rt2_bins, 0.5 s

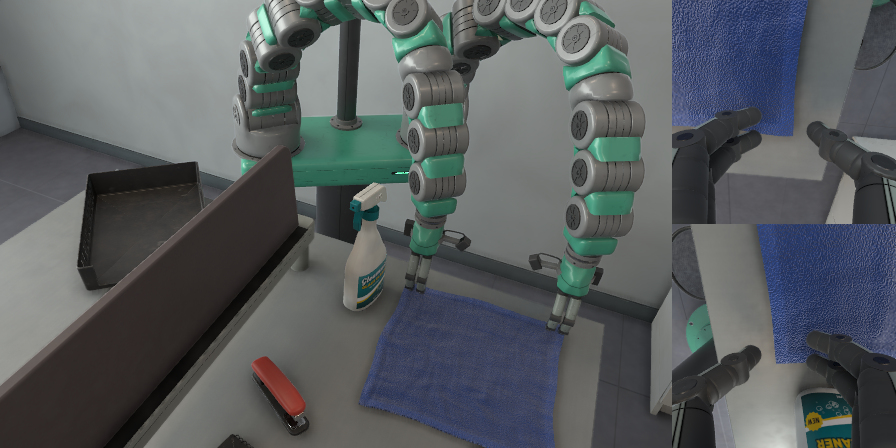R 499 86 40, -1 0 -100, 88 -48 0, 40, tips 0 -29 145, 12 28 147, -12 28 147. L 630 326 40, 0 -1 -100, -88 48 0, 40, tips 0 29 145, 12 -28 146, -12 -28 146. Camera 1311 -207 814, -79 11 -61, 12 99 3

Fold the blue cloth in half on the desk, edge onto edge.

0 126 127 110 128 128 128 173 128 128 128 128 128 128 128 128 128 126 126 109 128 128 128 174 128 128 128 128 128 128 128 128 128
